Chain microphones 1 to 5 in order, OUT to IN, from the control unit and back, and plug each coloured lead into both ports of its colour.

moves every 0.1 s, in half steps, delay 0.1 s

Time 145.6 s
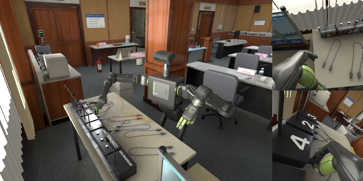C524 R404699568484599502462492592009t515532625i524557626m506555626r490543556l478542551e441626610 L570641453494587549561465571096t515512623i523394624m506394625r490460566l479461560e647633471

Ri498491497m499491496
Rt502519494
Rt502520493i498490496m499490495
R499498499t502521493i498489496
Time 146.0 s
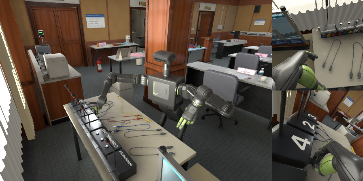C524 R404699567484599502462492592009t514532625i524557626m506555626r490543556l478542551e441626610 L570641453494587549561465571096t515512623i523394624m506394625r490460566l479461560e647633471

Rt503525491i497488495m500488494
R496498499t504534485i496483493m499483491
Rt505536483i496482492m499482490
R492496491
R490496487
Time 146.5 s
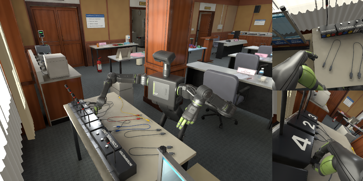C524 R403699567485599503462492592007t515533625i525557626m507555626r490543556l478542551e441626609 L570641453494587549561465571096t515512623i523394624m506394625r490460566l479461560e647633471

R489496483
R485496479
R482496476497498503500
R479496473
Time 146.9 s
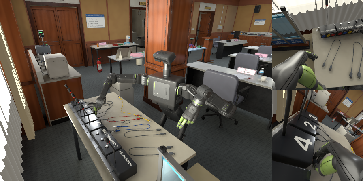C524 R402699566485599504463491592007t514534624i525557626m506555626r490543556l478542551e441627607 L571641453493587549561465571096t515512623i523394624m506394625r490460566l479461560e647633471

hold
R487494476
R487496476
R489498477
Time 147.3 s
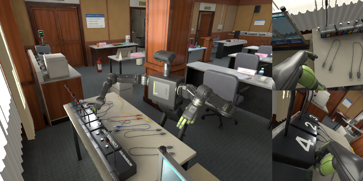C524 R401699566485599505463490592007t512536624i525558626m505557626r490543556l478542551e441627605 L571641454493587548561465571096t515512623i523394624m506394625r490460566l479461560e647633471

R496498490
R504496504
R507496507
R510496507
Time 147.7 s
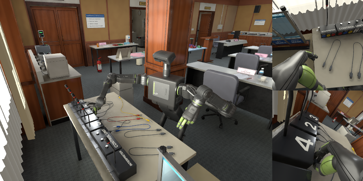C524 R402699566484599503462491592007t513535624i525558626m506556626r490543556l478542551e441627608 L570641453494587549561465571096t515512623i523394624m506394625r490460566l479461560e647633471

hold
hold
hold
hold
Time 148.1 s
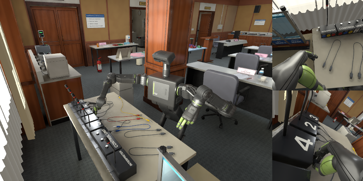C524 R402699566483599502462492592007t515535624i525558626m506556626r490543556l478542551e441627609 L570641453494587549561465571096t515512623i523394624m506394625r490460566l479461560e647633471

R504496501t504534484
R500498500t503523491i496489496m499490494r500499502l500499501
R500498500t501501498i498505499m500507498r500498506l501499503
R503494500t501485500i500516499m501519499l501497506
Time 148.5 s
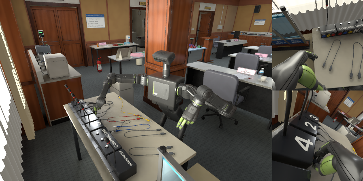C524 R402699566484599502462492592008t514534624i524558626m506556626r490542557l478541552e441627609 L570641453494587549561465571096t515512623i523394624m506394625r490460566l479461560e648633472

R513474501t501482500i501518499m501520500l501498507
R525452495500498500500t500483501i500514500r500500502
R550444476500484500500t500493500i499505500m500505500r500500502e503468506
R574448455499466499500r500500502
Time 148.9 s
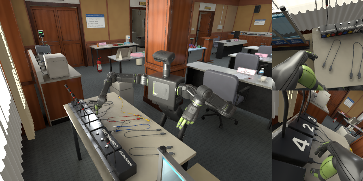C524 R406692565484599502460492591045t515517624i524577625m507577625r490541563l479539559e441625610 L570641453494587549561465571096t515512623i523394624m506394625r490460566l479461560e647633471

R588464436497454500500t500501500r500500502
R592482423497448500500r500500502
R590494417499446499500
R588498419499446496500r500500501
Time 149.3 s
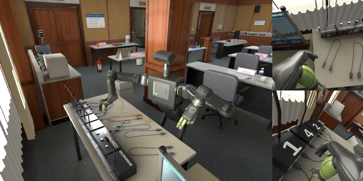C524 R425686550484599495431493572045t515517624i524577625m506577625r490541565l479539559e441619607 L570641453494587549561465571096t515512623i523394624m506394625r490460566l479461560e647633471

R591500419497444497500
R594500421497444497500e509486443
R595498426497440497500
R597498430497438497500
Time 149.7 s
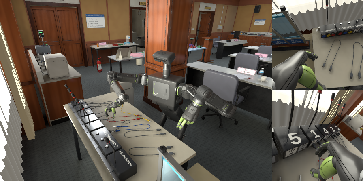C524 R445686532489599488407494537044t515517624i524577625m506577625r490541566l479539559e443618594 L570641453494587549561465571096t515512623i523394624m506394625r490460566l479461560e647633471

R598498437497434497500
R602498444499428496500
R604498457499424496500
R601498468499426496500
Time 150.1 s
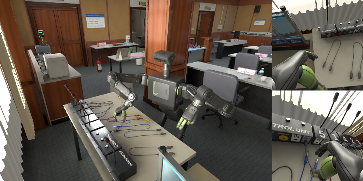C524 R468686518498599484401496486044t515517624i524577625m506577625r490541566l479539559e446616584 L570641453494587549561465571096t515512623i523394624m506394625r490460566l479461560e647633471

R599498481499424496500e506490492
R598498488500424494500e503490497
R596498495500426494500e501494499
R592496496500428494500
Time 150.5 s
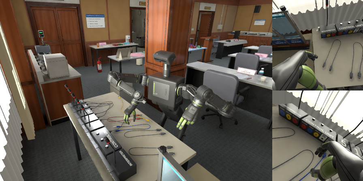C524 R490686514509599487424498435044t515517624i524577625m506577625r490541566l479539559e447614581 L570641453494587549561465571096t515512623i523394624m506394625r490460566l479461560e647633471

R585498495501440496500
R576498489500456497500
R564498488500476497500
R545498489
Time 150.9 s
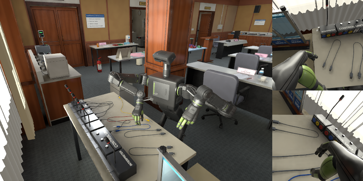C524 R509686512515599492456500410044t515517624i524577625m506577625r490541566l479539559e449614577 L570641453494587549561465571096t515512623i523394624m506394625r490460566l479461560e647633471

R524498493
hold
R499498504
hold
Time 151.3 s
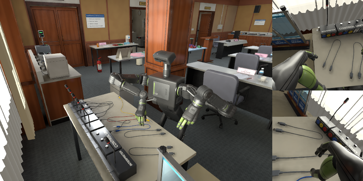C524 R513686511516598493457500410044t515517624i524577625m506577625r490541566l479539559e452614571 L570641453494587549561465571096t515512623i523394624m506394625r490460566l479461560e647633471

hold
hold
B498499505
B491498518
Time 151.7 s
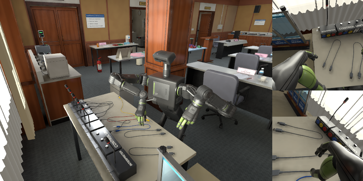C524 R514686511516598493457501410044t515517624i524577625m506577625r490541566l479539559e452614571 L571641453493587549560465571096t515512623i523394624m506394625r490460566l479461560e648633472

B483496536
R504496507499500501500 B475494550
B471492559
B471492559
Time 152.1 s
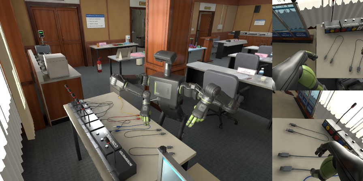C524 R528686513516598495470500405044t515517624i524577625m506577625r490541566l479539559e459614564 L593641464487587547550465579096t515512623i523394624m506394625r490460566l479461560e667633493

B474493553
B480495540
B490497522
R497500497
